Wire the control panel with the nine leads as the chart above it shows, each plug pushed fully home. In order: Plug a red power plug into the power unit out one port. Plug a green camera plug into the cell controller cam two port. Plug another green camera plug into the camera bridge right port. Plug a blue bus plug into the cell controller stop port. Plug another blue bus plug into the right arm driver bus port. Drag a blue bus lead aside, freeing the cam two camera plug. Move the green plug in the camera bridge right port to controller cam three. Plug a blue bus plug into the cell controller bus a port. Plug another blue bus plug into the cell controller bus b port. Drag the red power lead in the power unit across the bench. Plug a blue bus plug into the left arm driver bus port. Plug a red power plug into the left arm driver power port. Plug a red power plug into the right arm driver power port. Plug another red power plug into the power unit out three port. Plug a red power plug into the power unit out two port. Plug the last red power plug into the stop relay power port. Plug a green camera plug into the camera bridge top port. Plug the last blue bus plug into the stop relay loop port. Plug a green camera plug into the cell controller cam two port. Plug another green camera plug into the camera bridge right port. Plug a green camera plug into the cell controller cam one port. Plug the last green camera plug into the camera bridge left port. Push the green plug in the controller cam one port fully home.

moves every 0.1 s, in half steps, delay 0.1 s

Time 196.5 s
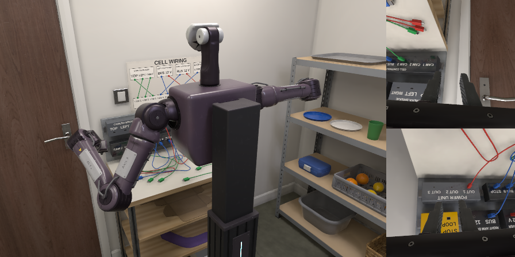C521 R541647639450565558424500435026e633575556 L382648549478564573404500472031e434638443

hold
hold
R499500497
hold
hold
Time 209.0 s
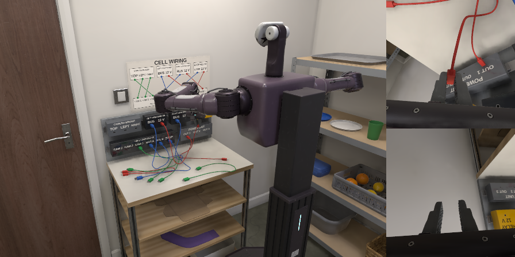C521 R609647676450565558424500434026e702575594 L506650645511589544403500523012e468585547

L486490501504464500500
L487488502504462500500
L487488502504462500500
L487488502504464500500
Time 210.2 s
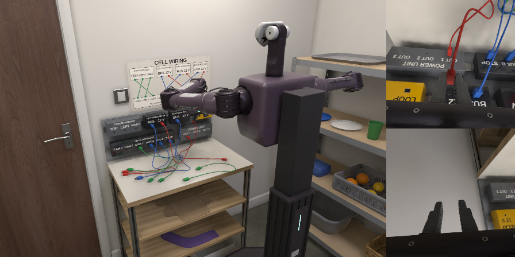C521 R609647676450565558424500435026e702575594 L496645653475585546412500452012e475584557

L478506536
L485504526
L493502512
hold
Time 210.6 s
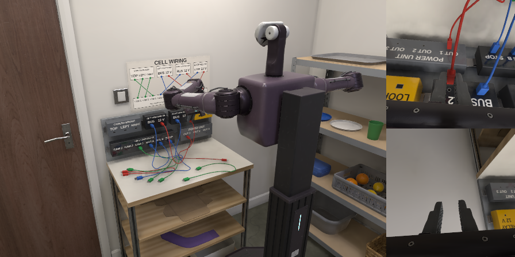C521 R609647676450565558424500435026e702575594 L492647660475585546412500452012e478584560

hold
L497498496500498500500
hold
hold
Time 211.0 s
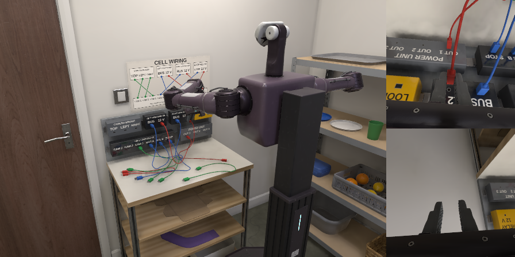C521 R609647676450565558424500435026e702575594 L492647660474585546413500452012e478584560

L496498507
L491496516
L488496518
L488498518
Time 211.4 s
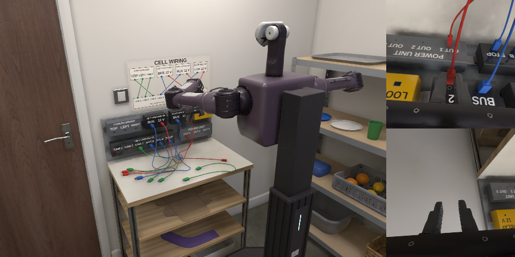C521 R609647676450565558424500435026e702575594 L490647663474585546413500452012e480584562

L489498515
L492498510
L494498506
L494498506
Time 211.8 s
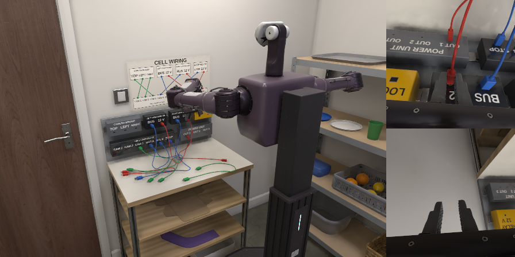C521 R609647676450565558424500434026e702575594 L489647666474585546413500451012e481584564

L493498512
L491498516
L490498517
L490498517
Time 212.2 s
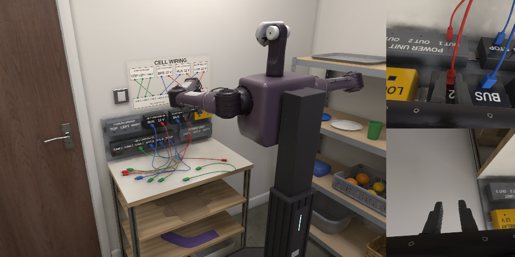C521 R609647675450564558424500434026e701575594 L488647667475586545412499452012e483583566

L490498517504500500500
hold
hold
L499498502
L501498494
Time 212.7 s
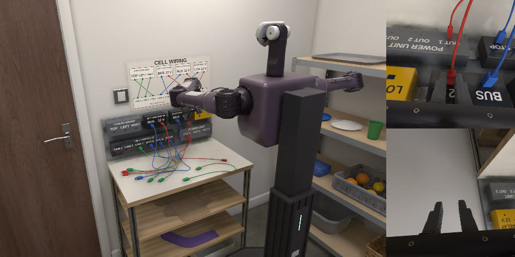C521 R609647676450564558424500434026e701575594 L488647668475586545412499452012e483583566

Le492496493
L503496495
hold
hold
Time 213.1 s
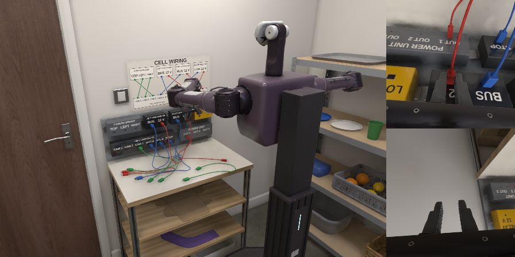C521 R609647676450565558424500435026e701575594 L488647668474585546413500452012e482583565

L503496495500500500514
hold
hold
hold
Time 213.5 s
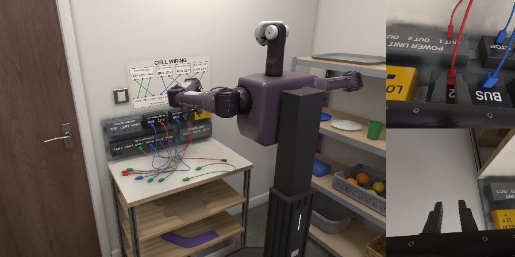C521 R609647676450565558424500435026e702574594 L488647668474585546413500451022e482583565

L499498493
L503492486
L511482472
L524476454
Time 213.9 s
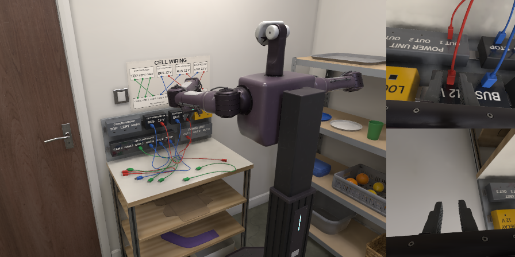C521 R609647676450565558424500435026e702575594 L489645666474585546413500451026e480582563

L531478437
L537484425500502500500e471496470
L542492420500504500500e471492470
L541500427500508500500e477490471
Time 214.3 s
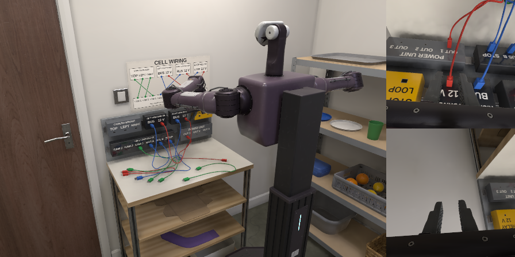C521 R609647676450565558424500435026e702576594 L496641652475585547412500453026e474582556

L536508440500516500500e478492469
L529514457500524500500e475500468
L524518470501532498500
L522518480503536499500
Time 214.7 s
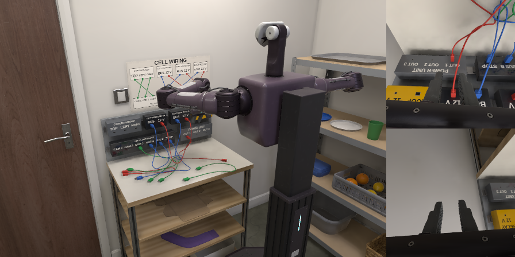C521 R609647676450565557424500434026e702576594 L504644641481584551406500466026e469582548

L520520484504538500500
L521522482502538501500
L521520482503538499500
L520518484503538499500
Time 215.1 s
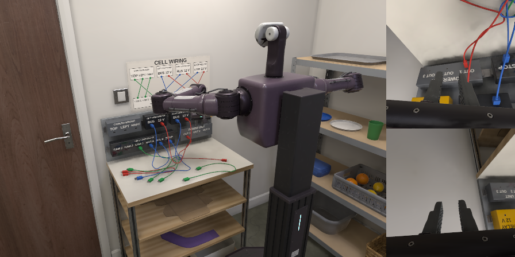C521 R609647676450565558424500434026e702576594 L509648638496583555400500494026e465585540

L520518484503538499500e489506471
L520520484503538499500e490504474
L520522484505538498500e491506475
L520520484505538498500
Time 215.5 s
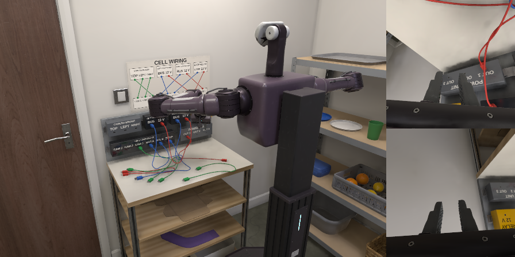C521 R609647676450564558424500435026e702575594 L514653635513582556403500523026e463586534

L520518484503538499500
L520518484503538499500
L520520484504538497500
L519520483502536497500
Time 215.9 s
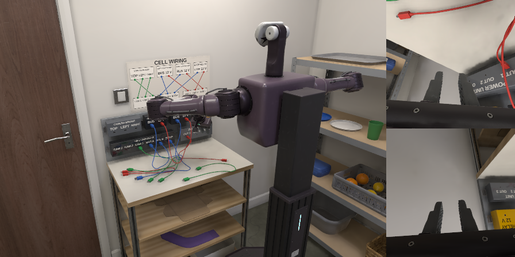C521 R609647676450565558424500434026e702575594 L519657632529580552413500550026e463588531

L520520484502536497500
L520520484503538499500
L520520484503538499500
L520518484502538497500
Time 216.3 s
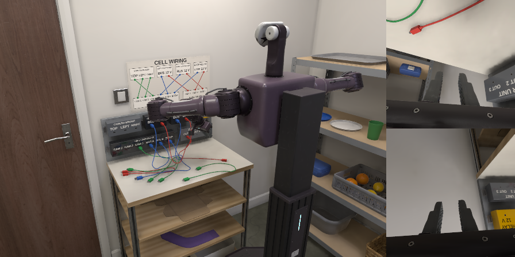C521 R609647676450565558424500435026e702575594 L523662629544579542431500572026e463589533

L521520482502538497500
L520518484501538498500e512496532
L519518483501536498500e513494535
L520518484502536497500e515498538
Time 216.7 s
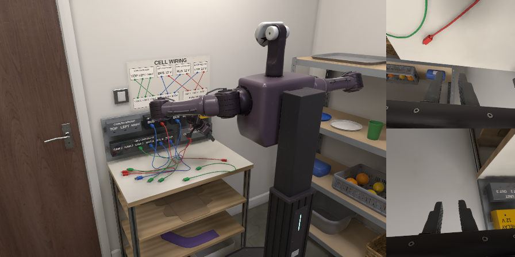C521 R609647676450565558424500435026e702575594 L528666626556578529455500589026e465589539

L520520484502538497500e519496540
L519520483501538498500e523496549
L519520483501538498500
L520518484500538496500
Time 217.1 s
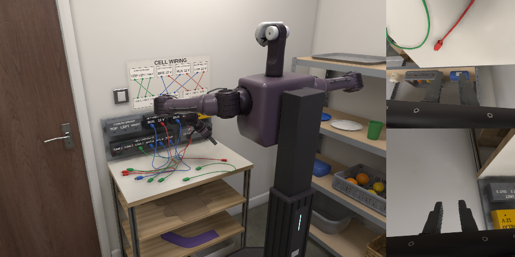C521 R609647676450565558424500435026e702575594 L532671623564576512482500598026e470588548

L520520484499536497500
L520522484501534498500
L519526486501532498500
L517532486499526497500
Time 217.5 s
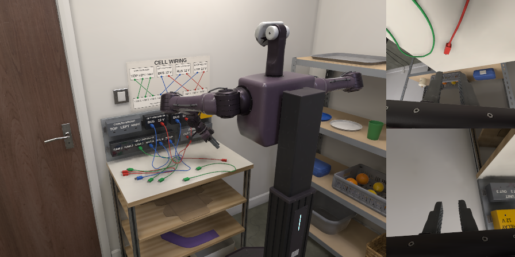C521 R609647676450565558424500435026e702575594 L537676620566575494509500600026e477588558

L515536490501518498500
L512534491500508500500
L508528493
L505516496500500500500
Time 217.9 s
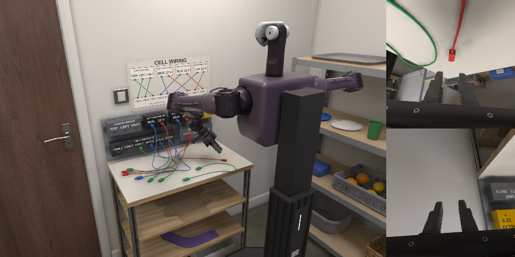C521 R609647676450565558424500435026e702575594 L540684619566574486520500598026e482591563

L502506497
hold
hold
L505508496
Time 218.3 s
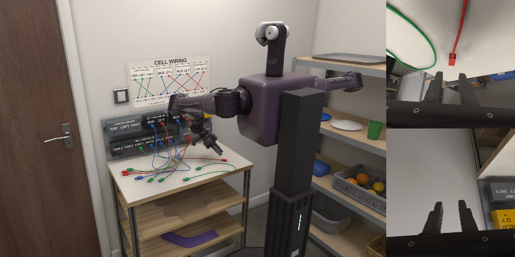C521 R609647676450565558424500435026e702575594 L541686619566574486521500598026e482592563

L507518495
L512526495
L514530496502498501500
L512532495
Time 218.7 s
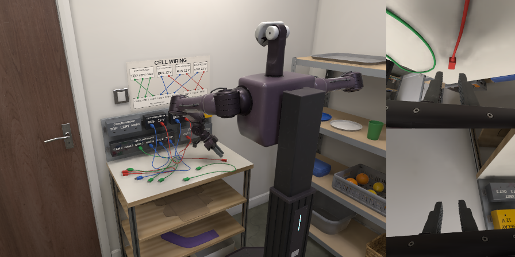C521 R609647676450565558424500435026e702575594 L543690618566574486520500598026e484596564

L510526494
L507520495
L504512497
hold
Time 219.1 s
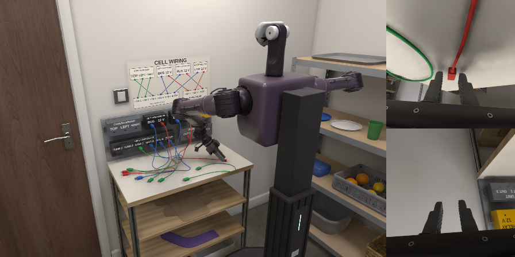C521 R609647676450565558424500435026e702575594 L545696618566574487520500598026e486598564

hold
L499500497500500500474
hold
hold
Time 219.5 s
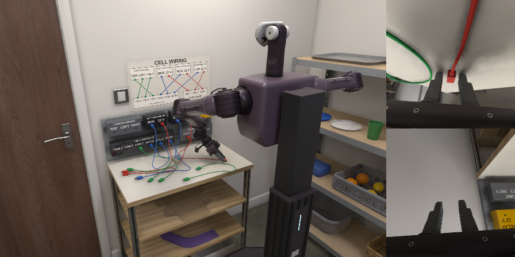C521 R609647676450565558424500434026e702575594 L545696618566574487520500598022e487599565

hold
hold
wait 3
L497482496
L497466498
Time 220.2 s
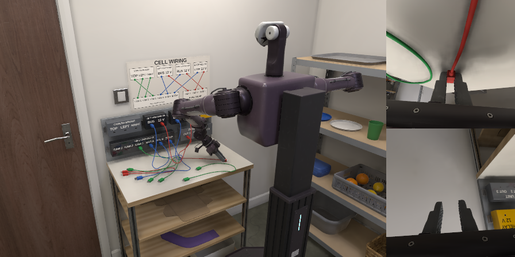C521 R609647676450565558424500435026e702575594 L545696618566574487520500598012e487599565

L493454501500498500500
L492450502500494500500
L493456508500488500500
L493466512500480500500
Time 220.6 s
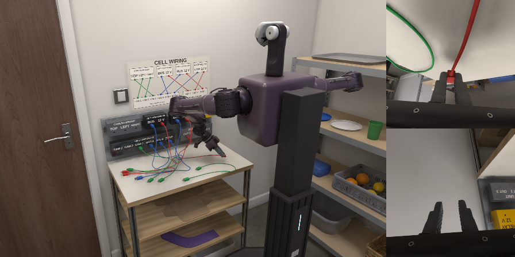C521 R609647676450565558424500434026e702575594 L544686619566575489516500599012e481594561

L494478515500472500500
L496488520500466500500e477508471
L496492523500464500500
L496494523500464500500
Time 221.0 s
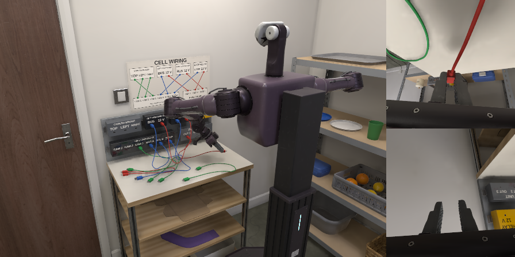C521 R609647676450565558424500434026e702575594 L542682623566575504494500600012e476595554

L497496521503464499500
L497494521503464499500
L495494522500462500500
L495494522500462500500
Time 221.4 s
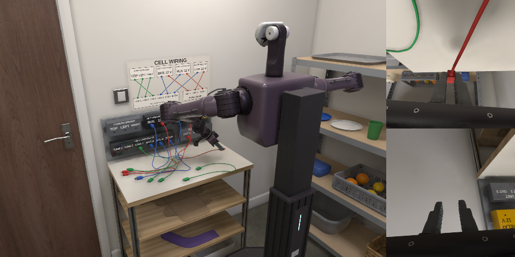C521 R609647676450565558424500435026e702575594 L542681629563575522467500594012e473599548

L497494521500464500500
L497494521500464500500
L496494523502464501500
L495496522502464501500e501510494
